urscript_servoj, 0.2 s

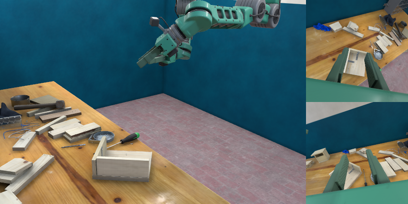R joints -36 -28 -7 123 80 50 76, 432 -122 367, 99 -11 -5, -11 -99 0, 44. L joints 3 18 70 7 64 -79 142, 708 125 444, 49 -59 -64, -77 -64 0, 40. Torso joints 543. Base. Camera 1410 844 692, -68 -64 -36, -69 73 2
servoj([-0.6333, -0.4874, -0.1217, 2.1540, 1.3961, 0.8676, 1.3190]) # right
rq_move(148) # right
servoj([0.0520, 0.3104, 1.2260, 0.1262, 1.1186, -1.3736, 2.4763]) # left
rq_move(157) # left
set_torso([0.543])
set_base([0.000, 0.000, 0.0000])

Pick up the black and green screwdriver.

servoj([-0.6341, -0.4902, -0.1186, 2.1613, 1.4007, 0.8698, 1.3086]) # right
servoj([0.0515, 0.3098, 1.2350, 0.1264, 1.1168, -1.3799, 2.4839]) # left
set_torso([0.521])
set_base([0.000, 0.000, -0.0002])
